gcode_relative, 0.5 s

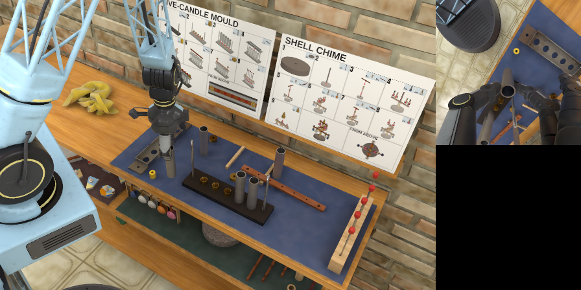R 487 126 173, 0 1 -100, 61 79 1, 24, tips 0 -26 175, 30 106 171, 0 22 177, -30 106 171. Camera 79 -702 1078, 42 58 -70, 82 -57 1

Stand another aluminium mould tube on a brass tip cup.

G91 G1 X33.3 Y-77.5 Z44.8 A0.7 B-0.1 C-0.4 S9.1
M100 (index) 0.0 -8.1 3.7
M100 (ring) 0.0 -4.9 2.8
